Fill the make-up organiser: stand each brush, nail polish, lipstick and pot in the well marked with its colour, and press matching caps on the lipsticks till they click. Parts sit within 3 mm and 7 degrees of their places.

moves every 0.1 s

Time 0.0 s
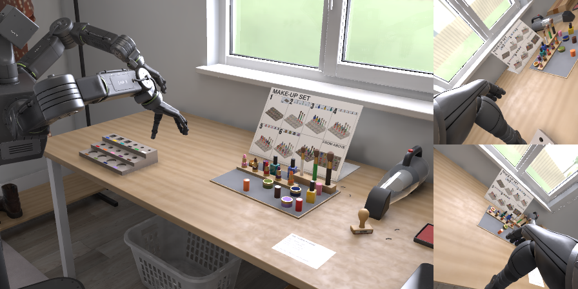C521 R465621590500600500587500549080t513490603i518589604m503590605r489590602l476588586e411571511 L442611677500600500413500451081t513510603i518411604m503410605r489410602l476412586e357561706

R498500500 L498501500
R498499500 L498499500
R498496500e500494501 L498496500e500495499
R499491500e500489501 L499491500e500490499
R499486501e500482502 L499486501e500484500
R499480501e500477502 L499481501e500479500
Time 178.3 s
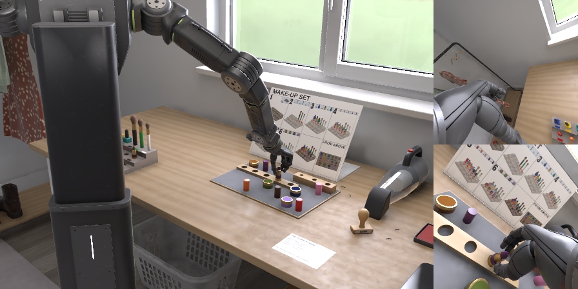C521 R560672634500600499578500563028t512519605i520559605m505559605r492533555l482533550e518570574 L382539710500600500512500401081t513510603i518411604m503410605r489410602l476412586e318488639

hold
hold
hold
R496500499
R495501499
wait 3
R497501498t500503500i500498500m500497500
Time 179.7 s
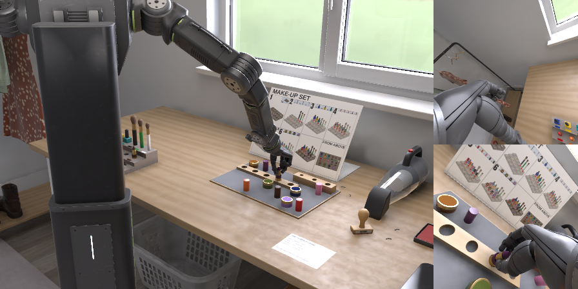C521 R560673634500600499578500563014t512526605i520553605m505552606r492533555l482533550e518571574 L382539710500600500512500401081t513510603i518411604m503410605r489410602l476412586e318488639

Rt500505500i500495500m500494500
Rt500500499i500495500m500494500
Rt500502499i499499499m500498499
Rt501507498i499498499m500497498r500500499
Rt501514496i499497498m500497497r500500498l501500498
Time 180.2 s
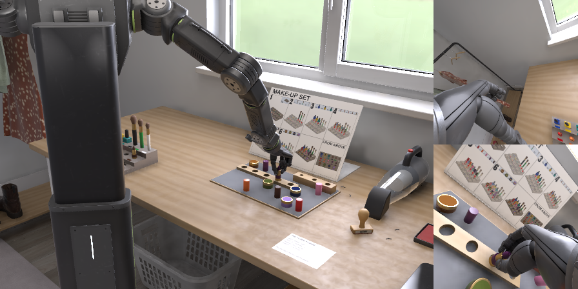C521 R560673634500600499578500563010t513526604i520549605m506549606r492533555l482533549e518571574 L382539710500600500512500401081t513510603i518411604m503410605r489410602l476412586e318488639

Rm500495498r500500497
Ri499495499
Rt501510497m499494497r500500498l501500498
R497499498r500500498
R497491498i499495498r500500498l500500498
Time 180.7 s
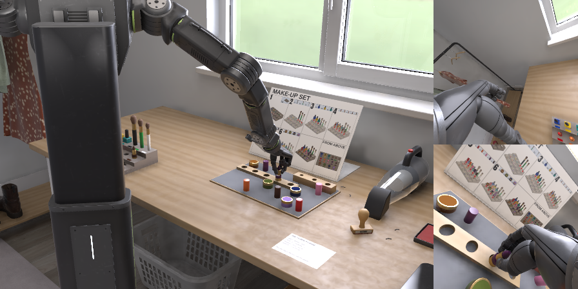C521 R560673634500600499578500563008t513528604i520549606m505549605r492533551l483533546e518571574 L382539710500600500512500401081t513510603i518411604m503410605r489410602l476412586e318488639

R496481499
R490476501t501507498i499497498m500496498r500500498l500500498
R480477504i499497499l500501498e513480506
R465483508500498500500t500508498i499496499r500501498e508487505
R451488511500496500500t500510497m500495498e504495504
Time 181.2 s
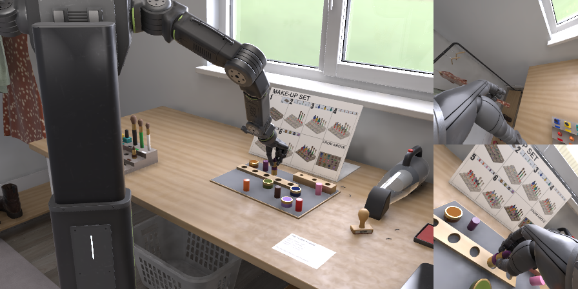C521 R554665636501600499577500564009t513528604i520549605m505549605r492534549l482534544e521564571 L382539710500600500512500401081t513510603i518411604m503410605r489410602l476412586e318488639

R439491514500493500500t500511497i499494498l500501499e500501502
R432493515500490501500r499501499e499505503
R428493515500487501500i499495498e499507505
R427492514501485501500e500508508
R426492513501484501500e500508510
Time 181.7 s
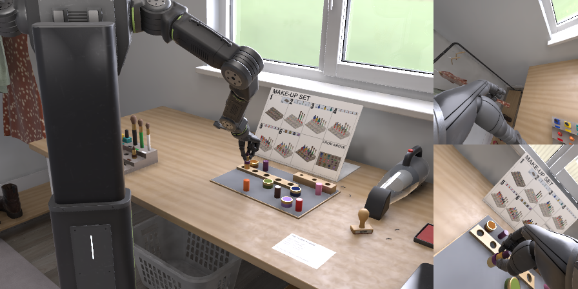C521 R528662642501600499567500574008t512528604i520549605m505549605r491535548l482535543e519565568 L382539710500600500512500401081t513510603i518411604m503410605r489410602l476412586e319488639

R426491513501483501500
R426491513500482501500t501510497r500501499
R426490513500481501500
R427490513500480501500e503513522
R427489513500480501500e503515525
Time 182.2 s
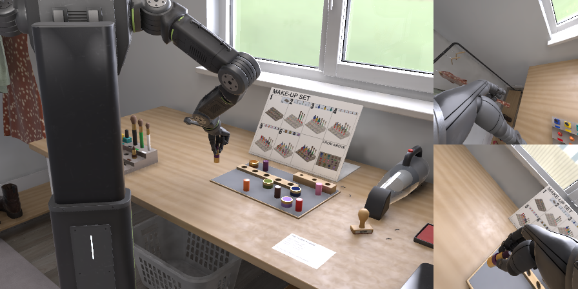C521 R500658648501600500548500588008t512528604i520549605m505549605r491536547l482535543e517570569 L382539710500600500512500401081t513510603i518411604m503410605r489410602l476412586e319488639

R427488513500480501500e502517528
R427488513500479501500
R427488514500479501500
R428488514500479501500
R428488515500479501500
